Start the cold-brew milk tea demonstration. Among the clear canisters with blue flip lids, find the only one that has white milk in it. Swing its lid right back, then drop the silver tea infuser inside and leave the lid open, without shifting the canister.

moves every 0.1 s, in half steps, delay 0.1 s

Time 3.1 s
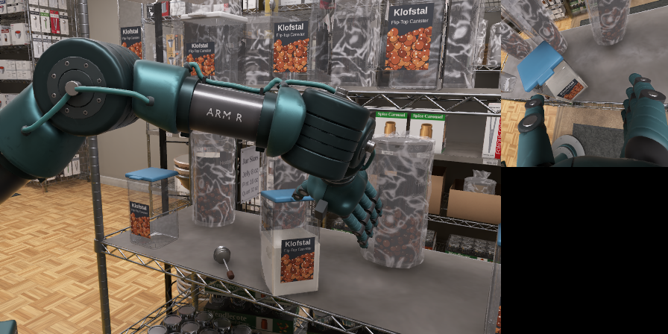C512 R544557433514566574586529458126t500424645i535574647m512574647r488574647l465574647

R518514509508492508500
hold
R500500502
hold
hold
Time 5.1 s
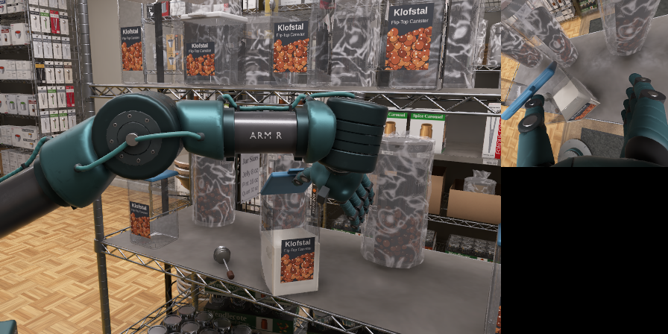C512 R544555454505564577586536464126t500424645i535574647m512574647r488574647l465574647

R492480564522486495500
R490486566522488493500
R488490567522488493500
R488492563520490495500
R491498560516492497500
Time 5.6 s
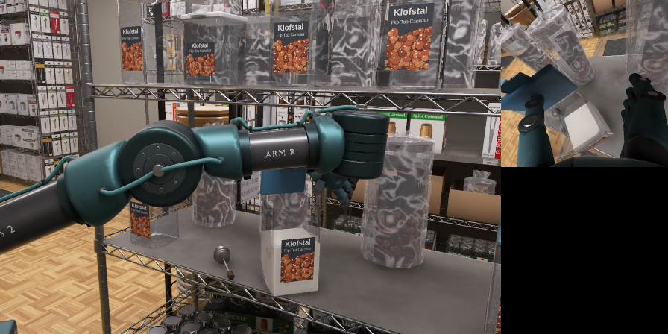C512 R541550473498547588592536483126t500424645i535574647m512574647r488574647l465574647

R489494555510494499500
R491498548
R492502540
R494500528
R497502518
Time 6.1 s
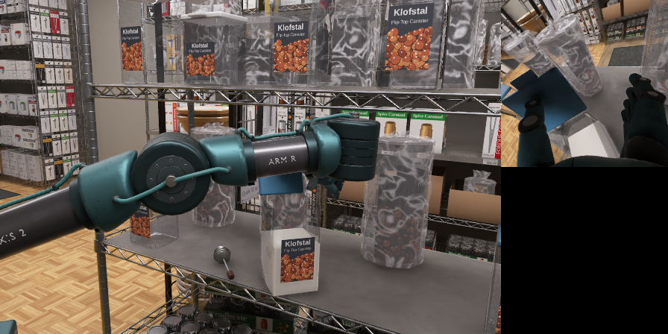C512 R539549485496543590592536487126t500424645i535574647m512574647r488574647l465574647

hold
hold
R503502488500500498500t500501500i500499500m500499500r500499500l500499500
R505504474498500496500t500505500i500495500m500495500r500495500l500495500
R509508450494500492500t500508500i500492500m500492500r500492500l500492500
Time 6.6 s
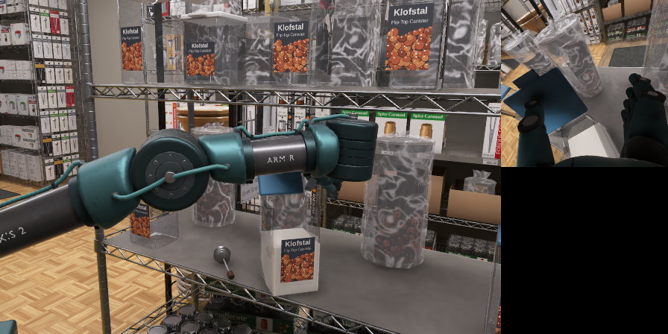C512 R539550484496543590593536487126t500425645i535573647m512573647r488573647l465573647

R506512434493500490500t500510500i500490500m500490500r500490500l500490500
R497512420493500490500t500510499i500490499m500490499r500490499l500490499
R485514417493498490500t500508499i500490499m500490499r500490499l500490499
R467512420491498487500t500507500i500490500m500490500r500490500l500490500
R454512427489500487500t500507499i500489500m500489500r500489500l500489500
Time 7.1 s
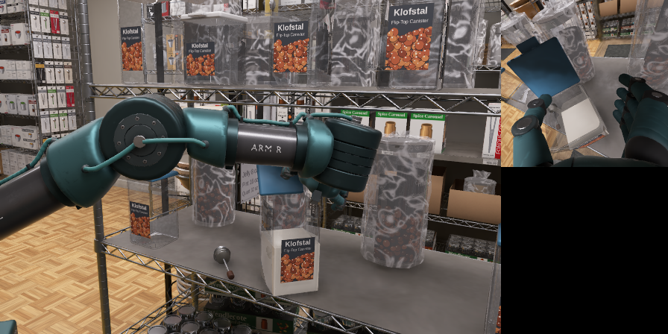C512 R538553465500548588596526486101t500438645i535557646m512557646r488557646l465557646

R436510432489498485500t500507499i500494500m500494500r500494500l500494500
R423512437487498485500t500508499i500495500m500495500r500495500l500495500
R409510451485496485500t500507500i500499500m500499500r500499500l500499500
R400512462485496485500t500501500i500497500m500497500r500497500l500497500
R401514478485496485500i500499500m500499500r500499500l500499500
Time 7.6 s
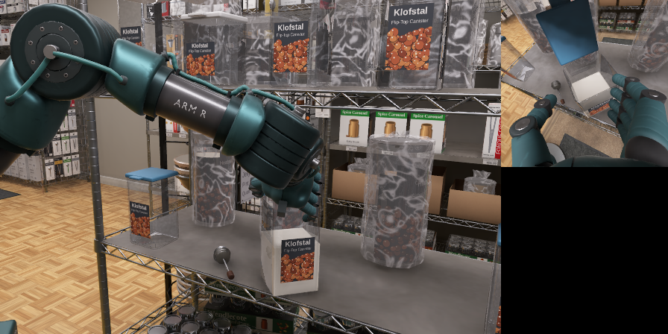C512 R519556450505556583598511486084t500446644i535549646m512549646r488549646l465549646

R408514497485496485500t500502500
R417518517485494483500t500503500i500499500m500499500r500499500l500499500
R420526537485494481500t500509500i500497500m500497500r500497500l500497500
R429534558485494481500t500503500i500500501m500500501r500500501l500500501
R440542575485492481500t500502500i500501500m500501500r500501500l500501500
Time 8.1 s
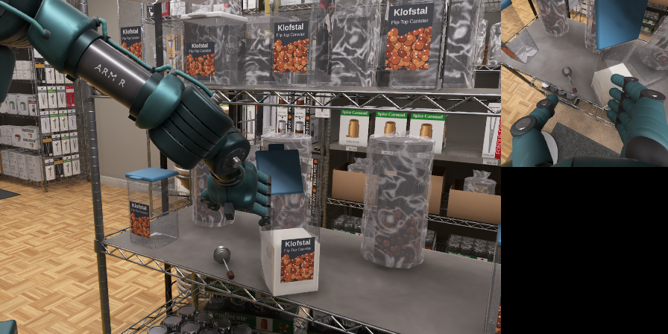C512 R494562455513565575599492490078t500450645i535546647m512546647r488546647l465546647

R451550583487492481500
R459556586489492481500
R465560584491492483500
R471564580491490483500
R476566571491490483500
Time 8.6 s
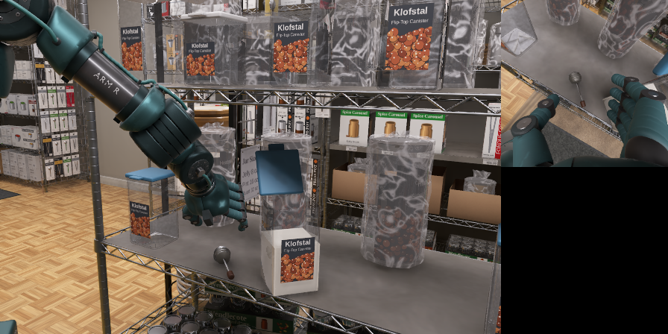C512 R484578477518570569597476500080t500450645i535548647m512548647r488548647l465548647

R487560559493492486500
R493550546495494490500
R498536530496498494500
R501522516498498496500
hold
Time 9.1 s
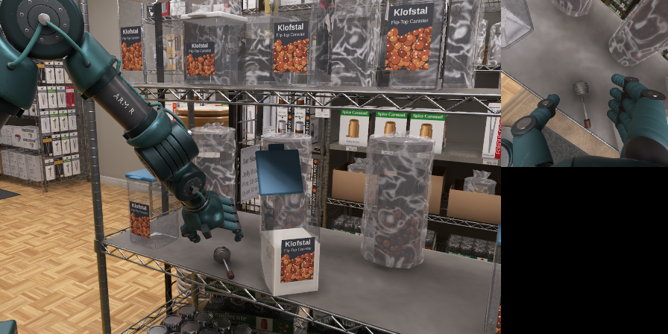C512 R482589487521572567594468505080t500450645i535548647m512548647r488548647l465548647

R500500502
hold
hold
R502512504t500504500i500496500m500496500r500496500l500496500
R501526510498502500500t500507500i500493500m500493500r500493500l500493500
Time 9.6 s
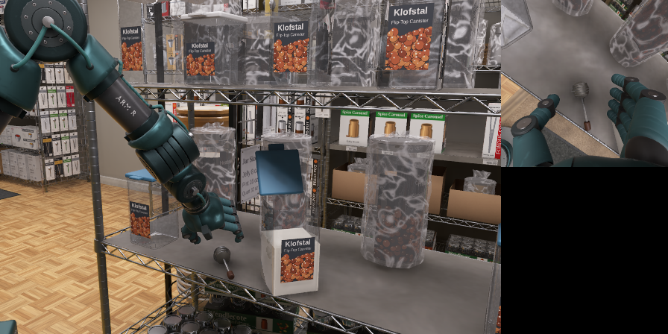C512 R482590488521571567594467506079t500450645i535547646m512547646r488547646l465547646

R503542518t500510500i500490500m500490500r500490500l500490500
R505550524t500510500i500489500m500489500r500489500l500489500
R505550524t500508500i500488500m500488500r500488500l500488500
R505542522t500508500i500488500m500488500r500488500l500488500
R507536518t500510500i500489500m500489500r500489500l500489500
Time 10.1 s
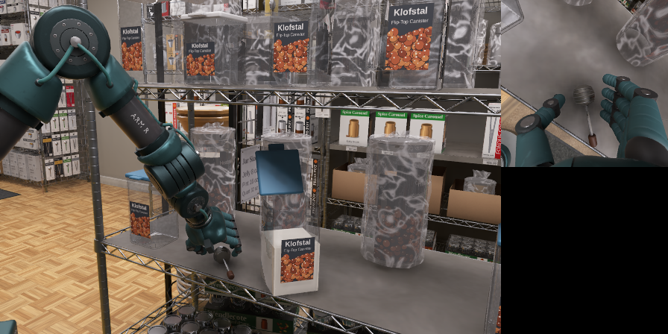C512 R483602494521572566594467506052t500461645i535531647m512531647r488531647l465531647

R505528514t500511500i500495500m500495500r500495500l500495500
R504516508t500505500i500499500m500499500r500499500l500499500
Rt500505499i500498500m500498500r500497500l500498500
R500500500t500509497i500494499m500494499r500494499l500494499
Rt500515496i500492499m500492499r500492499l500492499
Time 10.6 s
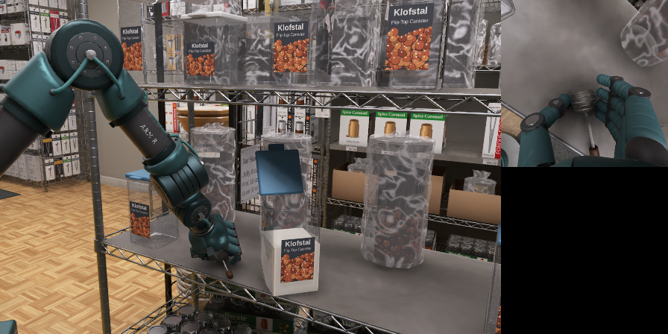C512 R484606496521572566594467506039t500468644i535525647m512525647r488526647l465525647

hold
Rt500513497i500495499m500494499r500489498l500495499
Rm500492498r500487497
Rt500505499i500499500m500494499r500490498l500499500
Rt500504500i500501501m500495499r500492498l500501501
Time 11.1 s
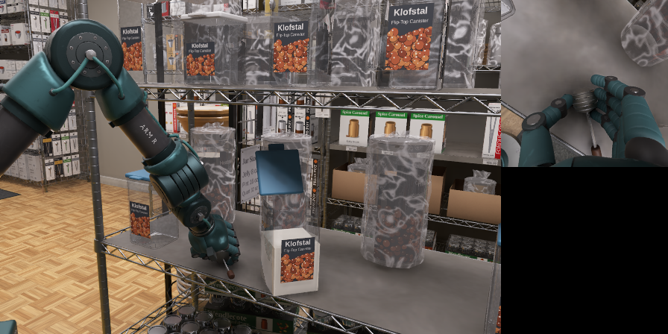C512 R484606496521572566594467506034t500472644i535517645m512523647r488526647l465517645

Rt500503500i500502501m500496499l500502501
Rt500503499r500493498
Rt500503499m500498499
R500498500t500502500i500502500m500498500r500494499l500502500
R500490500496496496500t500503499i500501500r500494499l500501500
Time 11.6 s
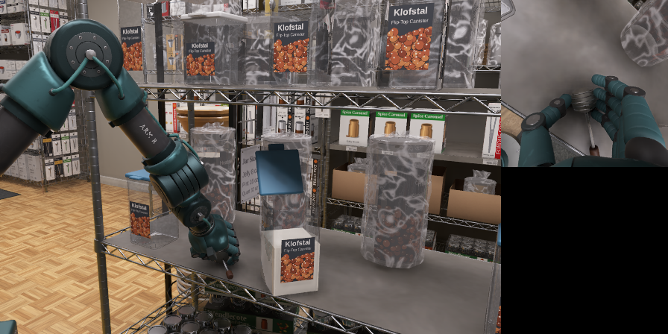C512 R484605496521572566594467506035t500470644i535519646m512522646r488525647l465519646

R500478500494494492500t500505499
R500462496491488487500
R503450490487484483500r500494499
R507444484487482481500
R507446482487482481500
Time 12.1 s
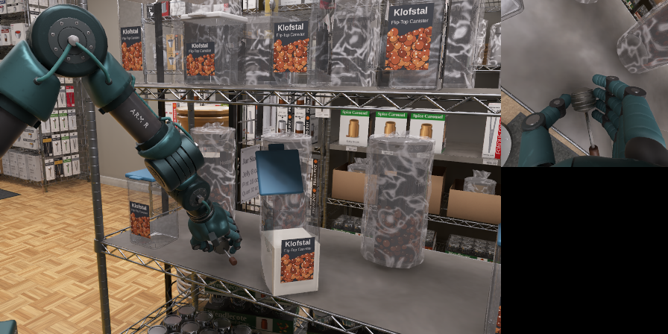C512 R484597494523575563589458517035t500469644i535520646m512522647r488525647l465520646

R505458484489486485500
R503472488493492490500
R502486494
hold
hold
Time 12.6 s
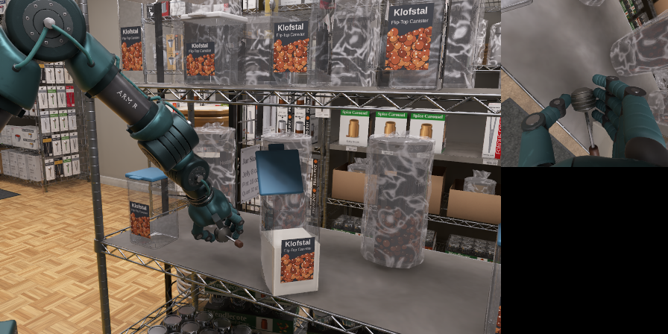C512 R485589491525576560583451528035t500469644i535520646m512522647r488525647l465520646

Rt500505499r500494498
R500498498498498500500
R500490494496496496500
R503480490496492492500
R505464482493488488500
R510452473487484483500
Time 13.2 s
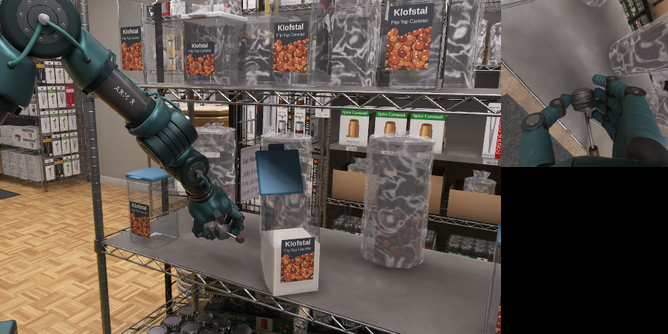C512 R486585489526577558579448534035t500469644i535520646m512522647r488524647l465520646

R510444471485482481500
R512446469485482481500
R514444467485482481500
R518440465485480479500
R524440465485480477500
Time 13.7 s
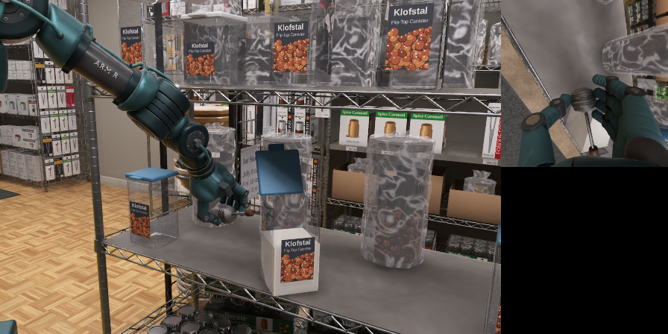C512 R489572481530580553563442552035t500469644i535520646m512522647r488524647l465520646

R528442466483478477500
R532446470483478477500
R536452472483480479500
R544456474483480479500
R551462479481478477500
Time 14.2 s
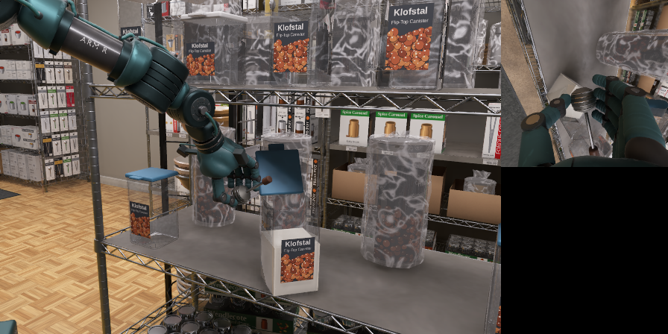C512 R497557473536580547539441570035t500469644i535520646m512522647r488524647l465520646

R557470481481478477500
R559480483481478477500
R561490487481476477500
R559502491481476477500
R552514493481478479500
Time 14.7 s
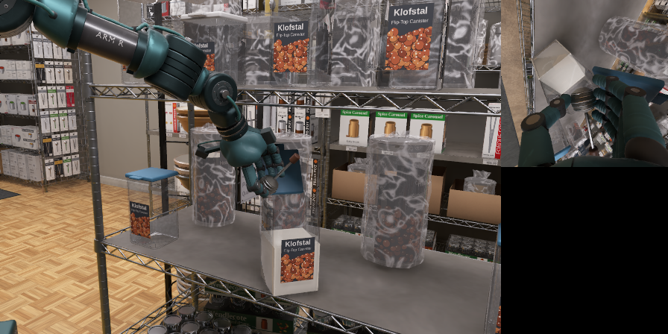C512 R513552468543580542511449586035t500469644i535520646m512522647r488524647l465520646

R540520496481480479500m500498499
R524520499485484483500
R508516500489488487500t500506499r500493498
R502510500494494492500t500505499r500494498
hold
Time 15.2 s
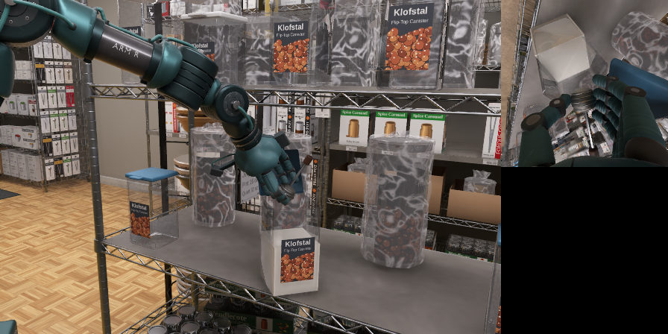C512 R520556467549579538490461592035t500469644i535520646m512521646r488524647l465520646

R500500500500500500500
hold
Rt500506499i500499500l500499500
Rt500505499r500495499
R498502500t500502500i500499500m500499500r500498500l500499500
Rt500499500i500501500m500501500r500501500l500501500
R500502500i500502500l500502500
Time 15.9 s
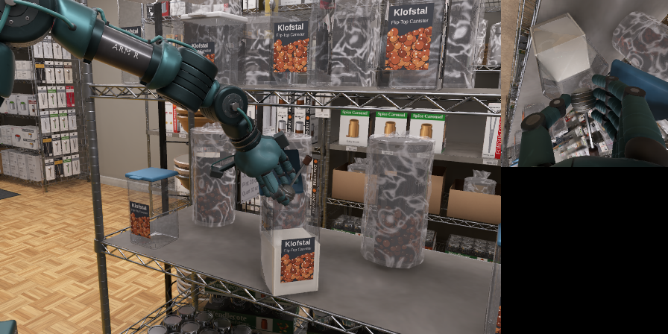C512 R520556467549578538490462592035t500469644i535519646m512521646r488525647l465519646

Rt500499500m500501500r500501500
Rt500499500i500502500m500501500r500501500l500502500
Rt500497500i500506500m500505500r500504500l500506500
Rt500493500i500512500m500510500r500507500l500512500
R498498500t500490500i500514501m500513500r500510500l500514501
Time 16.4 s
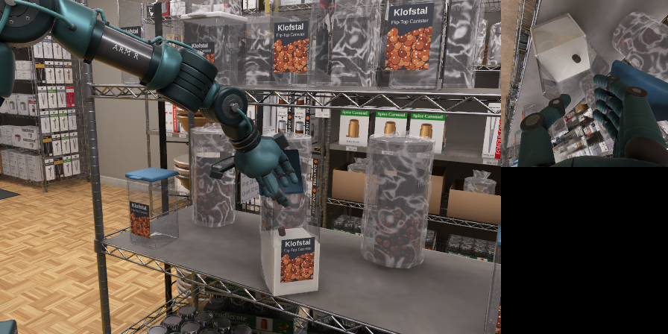C512 R520557467549578538490462592039t500468645i535522646m512524647r488527647l465522646

R494488496t500488500i500514501m500513500r500511500l500514501
R489474487t500487500i500513500m500513500r500512500l500513500
R476464471i500510500l500510500
R460458456t500494500
R447454441t500498500
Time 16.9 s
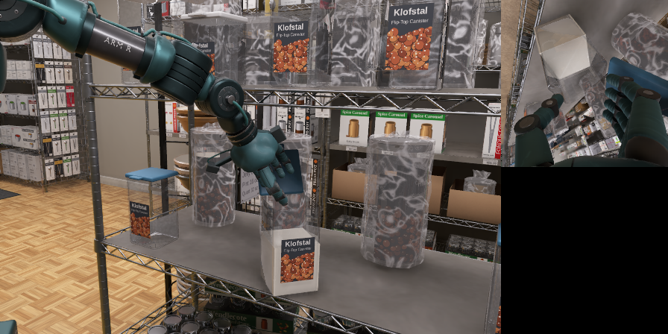C512 R517552464549578538490462592069t500455645i535542647m512542647r488542647l465542647

R444456435
R446460437t500501500m500501500
R451466445
R462474458
R474484470
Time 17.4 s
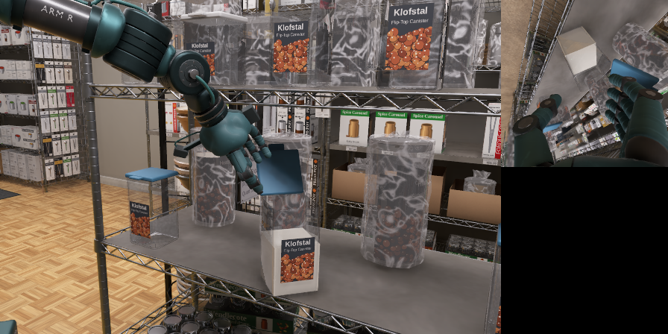C512 R502541448549578538490461592072t500453645i535544647m512544647r488544647l465544647

R487492485
hold
hold
hold
hold
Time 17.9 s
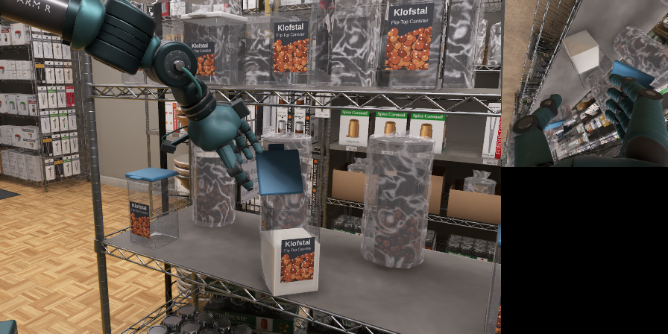C512 R500539445549578538490462592072t500453645i535544647m512544647r488544647l465544647

hold
hold
hold
hold
hold
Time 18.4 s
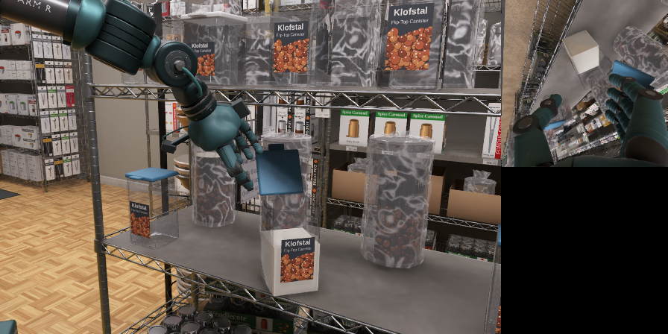C512 R500539445549578538490462592072t500453645i535544647m512544647r488544647l465544647

done
